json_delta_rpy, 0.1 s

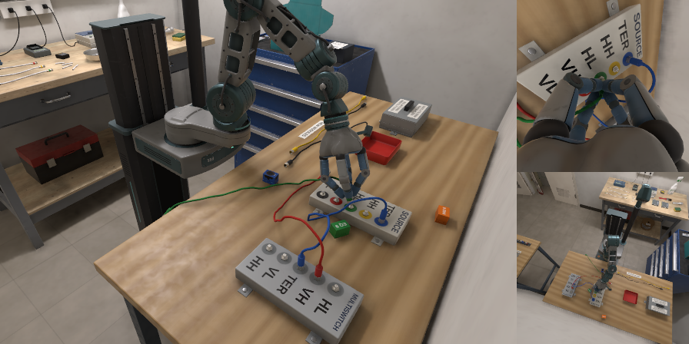R 608 43 73, 46 -22 -86, 28 -88 37, 6, tips 0 -12 155, 9 0 156, 0 13 156, -16 0 157. Base. Camera 817 -604 583, -49 64 -58, 78 62 2

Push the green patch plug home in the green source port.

{"arm": {"position": {"x": -0.1, "y": 0.0, "z": 0.9}, "rotation": {"roll": 0.2, "pitch": 0.5, "yaw": 0.0}, "grip": 0.00}}
